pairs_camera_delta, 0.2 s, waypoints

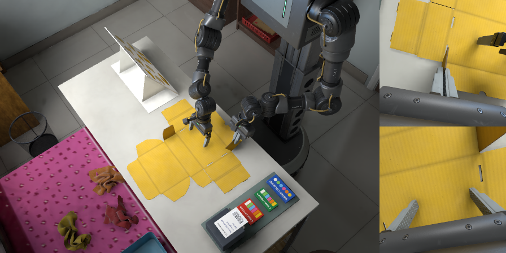R 41 47 1761, -14 65 74, -57 -67 48, 110. L 210 64 1662, -22 69 69, -56 -67 49, 3. Base. Camera 1522, -7 -54 -84

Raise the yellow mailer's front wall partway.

R: position x=+1 y=+3 z=+8 rotation rx=+0.5 ry=+0.1 rz=-0.6 grip=+1 | L: position x=-18 y=+12 z=-3 rotation rx=+3.3 ry=+3.4 rz=-3.1 grip=+2 | base forward=+0 left=+0 turn_left=+0.0
